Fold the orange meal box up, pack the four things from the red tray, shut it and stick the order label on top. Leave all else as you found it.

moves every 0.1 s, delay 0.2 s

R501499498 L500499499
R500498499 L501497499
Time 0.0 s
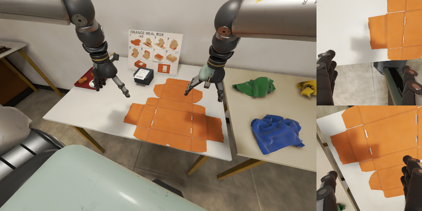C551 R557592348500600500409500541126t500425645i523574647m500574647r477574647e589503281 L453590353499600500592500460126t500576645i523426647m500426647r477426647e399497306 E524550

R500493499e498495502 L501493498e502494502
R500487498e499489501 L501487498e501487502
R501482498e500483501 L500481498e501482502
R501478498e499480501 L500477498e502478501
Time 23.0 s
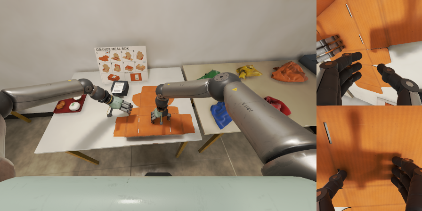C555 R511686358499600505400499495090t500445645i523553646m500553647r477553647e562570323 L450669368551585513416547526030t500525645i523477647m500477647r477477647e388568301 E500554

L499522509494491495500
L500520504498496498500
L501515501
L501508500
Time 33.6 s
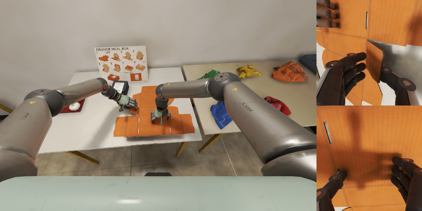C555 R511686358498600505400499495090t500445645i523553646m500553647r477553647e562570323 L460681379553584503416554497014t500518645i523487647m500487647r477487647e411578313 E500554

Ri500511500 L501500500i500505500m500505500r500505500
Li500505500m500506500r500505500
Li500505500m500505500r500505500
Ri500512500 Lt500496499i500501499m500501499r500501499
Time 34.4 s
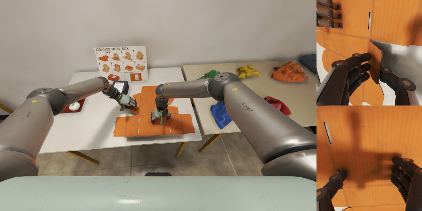C555 R511686358498600505400499495090t500445645i523553646m500553647r477553647e562570323 L460681379553585502415553497002t500515643i523495645m500496645r477496645e411577314 E500554

Lt500493498i500503499r500504499
Lm500504499
Li500504499
Lt500492497m500505498r500505498
Li500504499
hold
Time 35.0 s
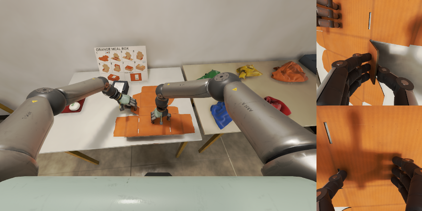C555 R511686358498600505400499495090t500445645i523553646m500553647r477553647e561570323 L460681379553585503415553497000t500513643i523496645m500496645r477496645e411577314 E500554

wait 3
L501501500
hold
hold
L503497496507500504500
L506493491515500508500
Rt500498501 L507489486522498510500
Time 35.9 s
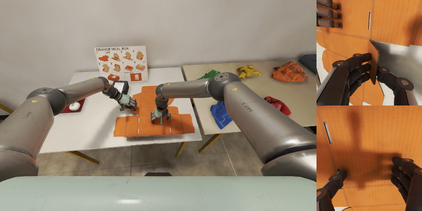C555 R511686358498600505400499495090t500445645i523553646m500553647r477553647e561570323 L460681379553585503415553497000t500513643i523496645m500497645r477497645e411577314 E500554

L507488482525497511500
L509489478527496513500
L510492475528494515500
L509495471523492515500
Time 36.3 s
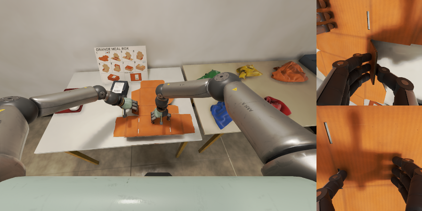C555 R511686358499600505400499494090t500445645i523553646m500553647r477553647e562570323 L463676374539586534408538510000t500514643i523496645m500497645r477497645e393576303 E500554

L508498470513491513500t500491497i500505498r500504499
L509503471501492512500
Rt500497500 L509507473489493511500
L507509478484495508500t500490496i500502499r500507497
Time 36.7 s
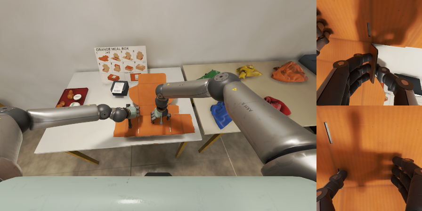C555 R511686358499600505400499494090t500446645i523553646m500553647r477553647e561570323 L466673364516579560401515507000t500514644i523498645m500497645r477496646e388580296 E500554

L504510484483497505500
L501508489487498503500
hold
Rt500497500
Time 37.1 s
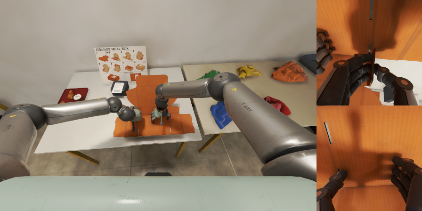C555 R510686358499600505400499494090t500446645i523553646m500553647r477553647e561570323 L468676356505590544400506499000t500514644i523498645m500497645r477496646e396583301 E500554

hold
hold
L500505495
L501508492
Ri500512501 L501511490
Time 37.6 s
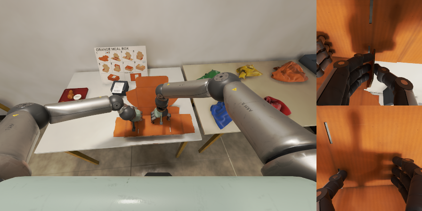C555 R510686358499600505400499494090t500446645i523553646m500553647r477553647e561570323 L468676356504591542400505499000t500514644i523498645m500497645r477496646e397584303 E500554

L500512490
L499510492
hold
Rt500496500
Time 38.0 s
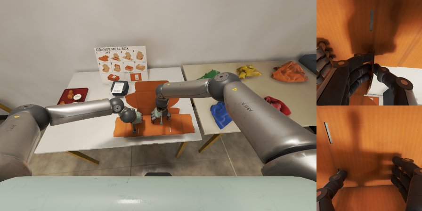C555 R510686358498600505400498494090t500446645i523553647m500553647r477553647e562570323 L469680353504591542400505499000t500513644i523498645m500497645r477496646e397585301 E500554

Ri500511499
hold
L499504498
L499505498
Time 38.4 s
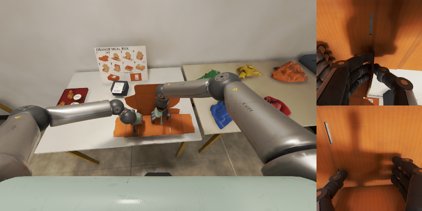C555 R510686358498600505400498494090t500446645i523553647m500553647r477553647e561570323 L469680352504591542400505499000t500513644i523498645m500497645r477496646e397586301 E500554

L499505498
L499505498
L499505498
L499505498
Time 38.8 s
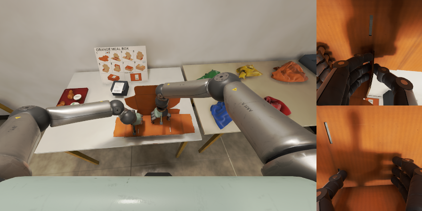C555 R510686359498600505400499494090t500446645i523553646m500553647r477553647e561570323 L469681352504591542400505499000t500513644i523498645m500497645r477496646e397586301 E500554

Rt500496500
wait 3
L499505498t500490496i500501500m500504499r500508497
L499506498
hold
L499506499
hold
hold
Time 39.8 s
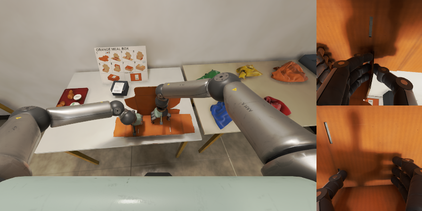C554 R511686359498600505400499494090t500446645i523553646m500553647r477553647e561570323 L469681352504591542400505499000t500513644i523498645m500497646r477496646e398586301 E500554

R503499497
R505496493 L499506498
R506486493504500499500t500499500i500501500 L499505498
R510474490505498501500t500502500i500492500
R519465488507491507500t500503500i500490500
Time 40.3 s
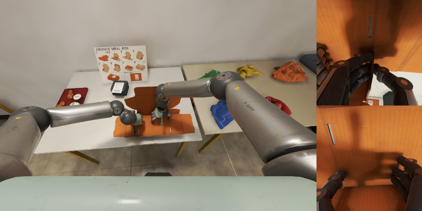C555 R512685356499600506400500494093t500443645i523563647m500553647r477553647e563569322 L469681351504591541400505499000t500513643i523498645m500497646r477496646e398586300 E500554

R527466485508484514500e574472492 Li500502499m500505498r500510496
R535467486510479518500e587474480
R539472490513476519500e588482467
R543481496515475519500e586498454 L499506498
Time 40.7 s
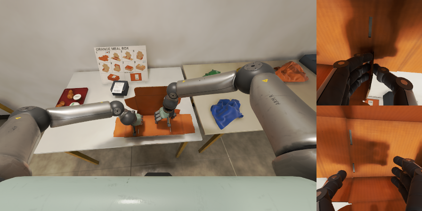C555 R519673352488598515402491481091t500444645i523554646m500553647r477553647e585559321 L469681351504591541400505499000t500513643i523497645m500496646r477495646e398586300 E500554

R545491503516474517500e573511448
R545499512518474515500
R540504521519475515500e534519463
R529509531521476514500
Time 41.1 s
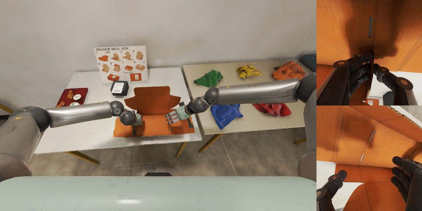C555 R535664350456587524421476444091t500445645i523553646m500553647r477553647e620556304 L468682351504591542400505499000t500513643i523498645m500497646r477496646e397586300 E500554

R518513539521477514500
R508512535517482511500
R504509526512487508500
R501505513507493504500
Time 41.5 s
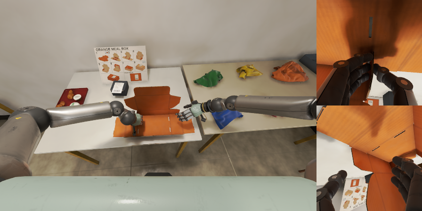C555 R548667363431567527451484414091t500445645i523553646m500553647r477553647e626565295 L468682351504591542400505499000t500513643i523498645m500497646r477496646e397586300 E500554

hold
L499505498
hold
R498500500
